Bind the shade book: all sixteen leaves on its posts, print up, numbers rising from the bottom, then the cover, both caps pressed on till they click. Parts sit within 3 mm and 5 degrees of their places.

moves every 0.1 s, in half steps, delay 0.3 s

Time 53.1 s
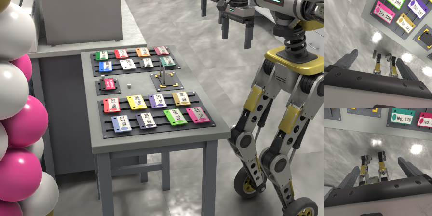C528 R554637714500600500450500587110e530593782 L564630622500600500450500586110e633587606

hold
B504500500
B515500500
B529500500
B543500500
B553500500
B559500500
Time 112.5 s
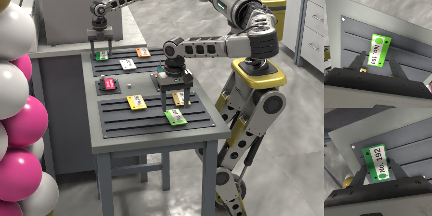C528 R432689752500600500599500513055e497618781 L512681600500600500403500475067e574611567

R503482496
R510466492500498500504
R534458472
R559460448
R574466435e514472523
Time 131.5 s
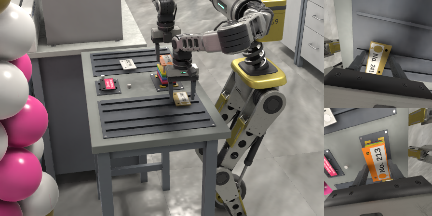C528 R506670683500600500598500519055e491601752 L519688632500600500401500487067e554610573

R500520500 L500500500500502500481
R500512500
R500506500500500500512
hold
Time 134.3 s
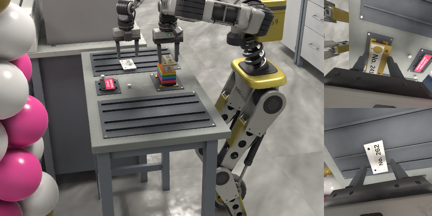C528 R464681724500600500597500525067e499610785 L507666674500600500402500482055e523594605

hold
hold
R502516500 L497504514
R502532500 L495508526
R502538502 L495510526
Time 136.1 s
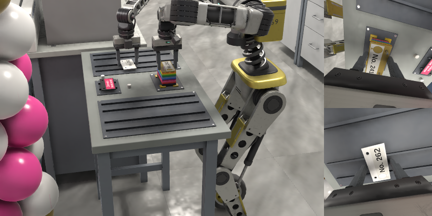C528 R464689724500600500597500525067e498614784 L506675679500600500402500482055e519599611

hold
hold
R502484498500500500504 L500482498
R507466493 L502464490
R525446478500502500500 L508458459
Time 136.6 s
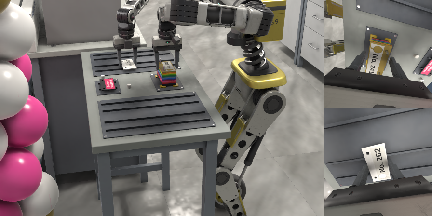C528 R464689724500600500597500525055e498614784 L506675679500600500402500482067e519599611

R544438462 L515464423
R557438446500502500500e496464481 L519476400e564488410
R566444441e491464472 L521488392e575496408
R570452440500504498500e489468463 L521492390
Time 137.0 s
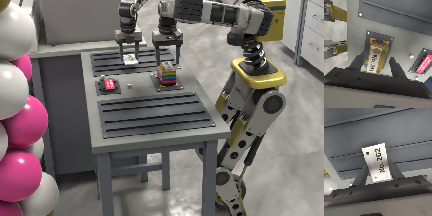C528 R467681721500600500597500524055e499611784 L507669673500600500402500482067e522596606

R571462436 L521492390
R574474433500504500500 L521494390
R576484431500504500500 L521494390
R576492431 L519492390
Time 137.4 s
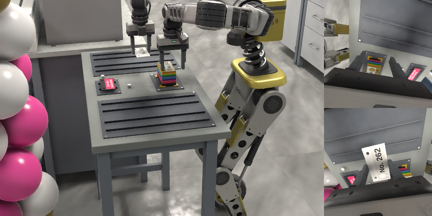C528 R482669708500600500598500522055e497604779 L512665650500600501402500482067e538596587

R571496436498502498500 L518492396
R556498450498504500500 L516494417
R539500469 L511496445
R517500485 L503498472
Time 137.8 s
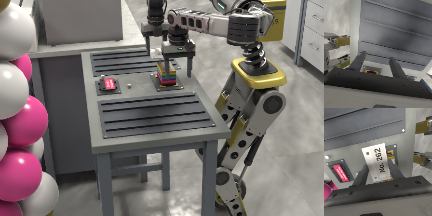C528 R499666692500600500598500520055e493600763 L517664624500600501402500482067e565603570

R505500495
hold
hold
R503504486 L500500500
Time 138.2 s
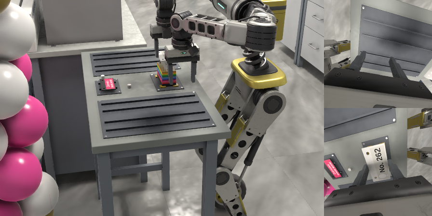C528 R505666688500600500598500518055e492599758 L518663616500600501402500482067e572606568

R505508472
R505512472
R503512482
R501514494
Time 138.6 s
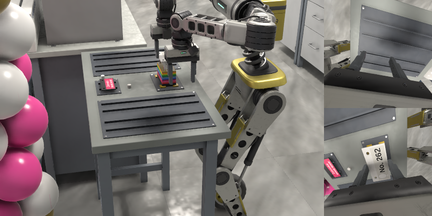C528 R505667685500600500598500518055e492600755 L518663616500600500402500482067e572606568

R500518498
R500526500e499506494
R500528500
R500518500
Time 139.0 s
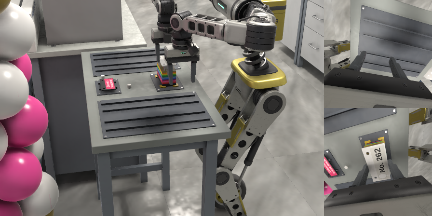C528 R506670683500600500598500518055e491601752 L518663616500600500402500482067e572606568

R500510500500500500512
hold
hold
hold
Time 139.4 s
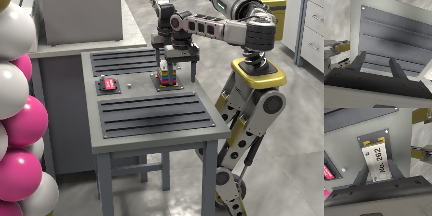C528 R506675683500600500598500518068e491603751 L518663616500600500402500482067e572606568

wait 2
R498482500
R488466498
R457462492
R423472485
R402488481
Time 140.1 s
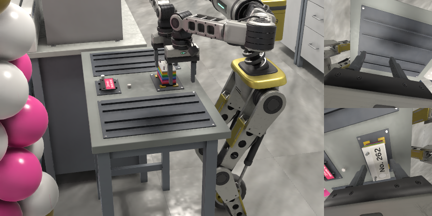C528 R505673683500600500598500518067e491602752 L518663616500600500402500482067e572606568

R396506480
R396520480
R396530482
R397536482
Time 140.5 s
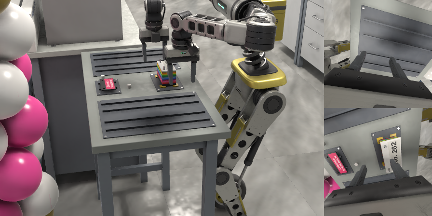C528 R488668679500600500598500518067e491603750 L518663616500600500402500482067e572606568

R398536480
R402534479
R406534480
R425528486
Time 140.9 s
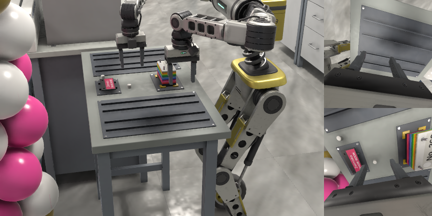C528 R469673676501600500598499518067e490608744 L518663616500600500402500482067e572606568

R449520490
R472510495
hold
hold
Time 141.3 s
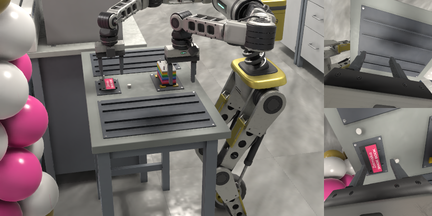C528 R449680672501600500598499518067e493617727 L518663616500600500402500482067e572606568

hold
R500518500
R500534500
R500536500
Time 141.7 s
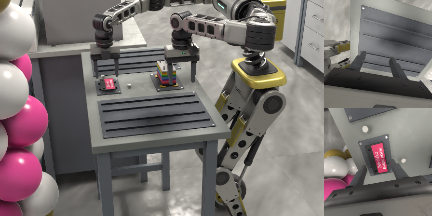C528 R447681672500600500598500518067e493617726 L518663616500600500402500482067e572606568

R500528500
R502522500
R500514500
hold
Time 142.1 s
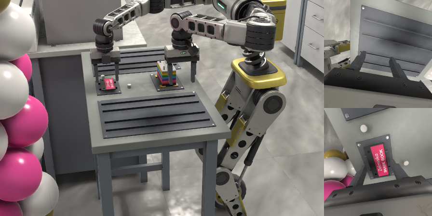C528 R447687672500600500598500518067e494621725 L518663616500600500402500482067e572606568

hold
R500500500500500500481
hold
hold
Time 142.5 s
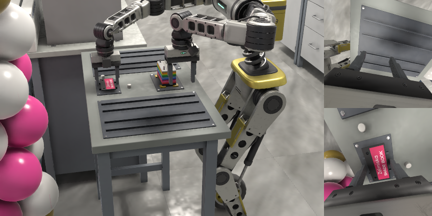C528 R447689672500600500598500518067e494622725 L518663616500600500402500482067e572606568

hold
R500498500
R504482503
R509464504500500500504
R533456510
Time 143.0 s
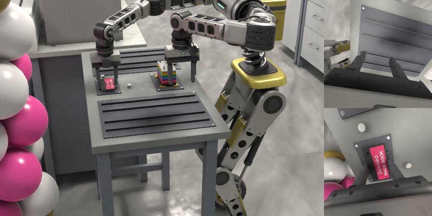C528 R447689672500600500598500518055e494622725 L518663616500600500402500482067e572606568

R558454515
R579454523e486450575
R591456526
R598460529
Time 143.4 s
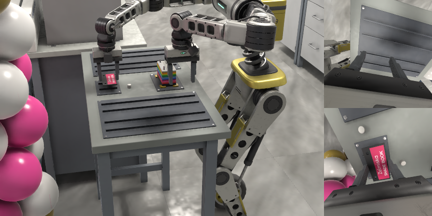C528 R451682673499600500598501518055e491615735 L518663616500600500402500482067e572606568

R600460529
R603464528
R603470528
R605478528
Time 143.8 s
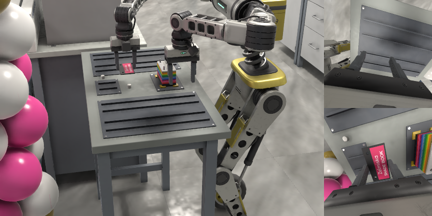C528 R471673679499600500598501518055e490606749 L518663616500600500402500482067e572606568

R604488530e507476526
R589494525
R564498518
R537500511
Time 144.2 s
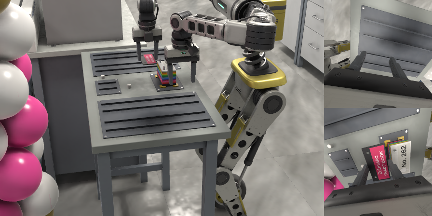C528 R493667685499600499598501518055e492600757 L518663616500600500402500482067e572606568

hold
hold
hold
hold
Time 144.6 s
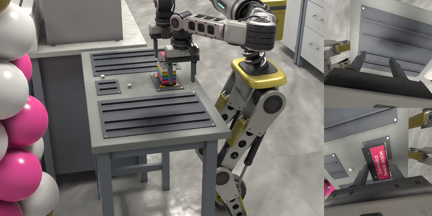C528 R504667688500600500598500518055e492599758 L518663616500600500402500482067e572606568

R503502484
R506506471
R508510471
R504512480
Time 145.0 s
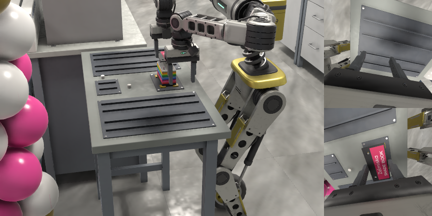C528 R504667688500600500598500518055e492599757 L518663616500600500402500482067e572606568

R502516492
R500518498
R500520500
R500520500
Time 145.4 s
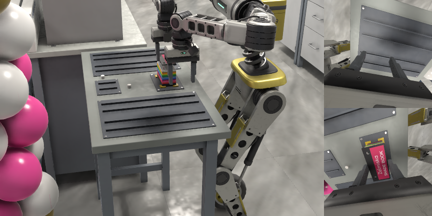C528 R506668683500600500598500518055e492600752 L518663616500600500402500482067e572606568

R500514500
R500508500500500500512
hold
hold
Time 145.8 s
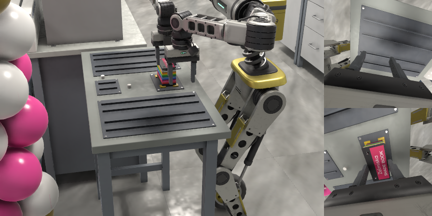C528 R506673683500600500598500518055e491602752 L518663616500600500402500482067e572606568

hold
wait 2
R498484500
R489470502500500500495
R458468508
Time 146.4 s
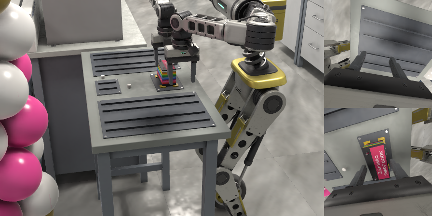C528 R506674683500600500598500518067e491603752 L518663616500600500402500482067e572606568

R426476512500500500493
R407488517
R401502518500500500495
R401514518e498512508
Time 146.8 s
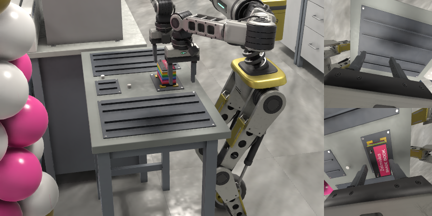C528 R502669683500600500598500518062e491601754 L518663616500600500402500482067e572606568

R401522518500500500495
R401526516
R403532518500500502496
R403532516
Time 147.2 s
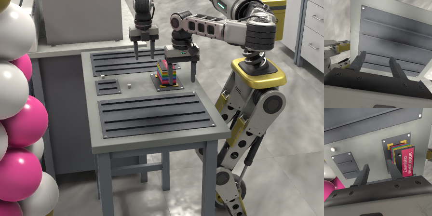C528 R479669687500600500598500518047e491604758 L518663616500600500402500482067e572606568

R403532516500500502495
R406532515
R412530514
R431522509
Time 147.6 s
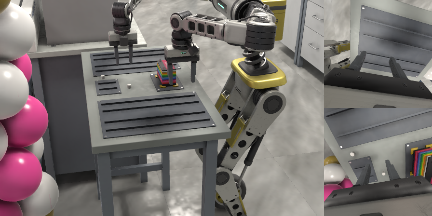C528 R458676691500600500598500518038e490610754 L518663616500600500402500482067e572606568

R454514505
R477508502
R494502501502500502497
R500500500502500500497
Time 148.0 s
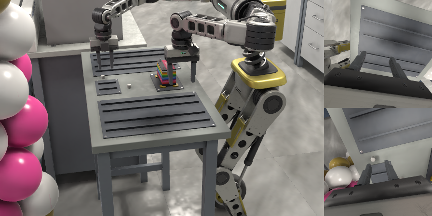C528 R442681694501600500598499518038e490615747 L518663616500600500402500482067e572606568

R500500498500500500500
R500500498
hold
hold
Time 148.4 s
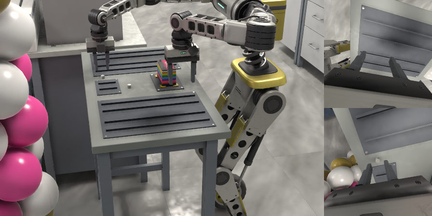C528 R439682694500600500598500518035e490616745 L518663616500600500402500482067e572606568

hold
R500518500
R500536500
R500540500
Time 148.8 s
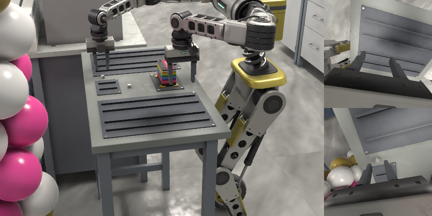C528 R439682694500600500598500518035e490616745 L518663616500600500402500482067e572606568

R500530500
R500520500
R500514500
R500508500
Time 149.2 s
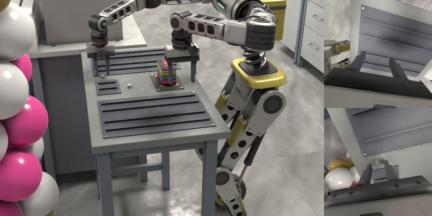C528 R439689694500600500598500519035e490620744 L518663616500600500402500482067e572606568

hold
hold
R500500502500500500465
hold
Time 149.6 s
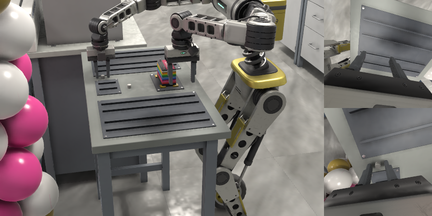C528 R439691694500600500598500519035e490621743 L518663616500600500402500482067e572606568

hold
hold
R500496498
R504482499
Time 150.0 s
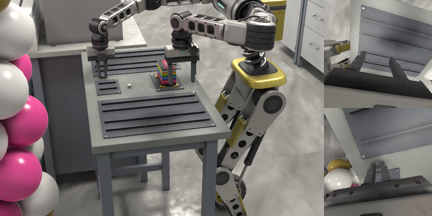C528 R439691694500600500598500519015e490621744 L518663616500600500402500482067e572606568

R512464500
R540450502
R573446502
R593450502e504450562
R600454501 Le502494500
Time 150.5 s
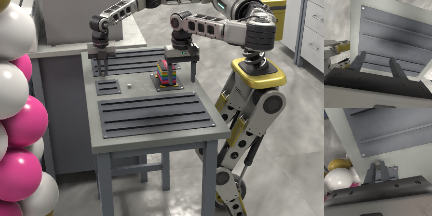C528 R440687694500600500598500519015e490619745 L518663616500600500402500482067e572606568

R604456501
R603458503
R603462503
R606466502
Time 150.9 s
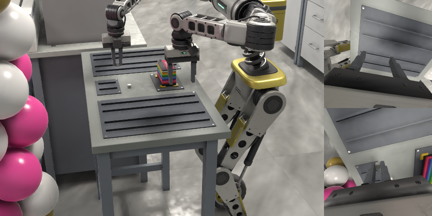C528 R461675694499600500598501519015e491607761 L518663616500600500402500482067e572605568

R608476500
R604486501
R583494502
R557498501
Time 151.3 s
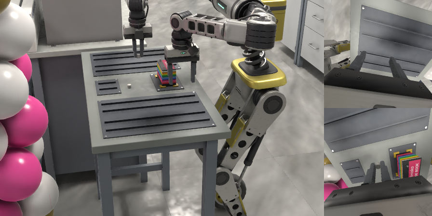C528 R483667695499600500598501518015e493601766 L518663616500600500402500482067e572605568

R529500499
hold
hold
hold
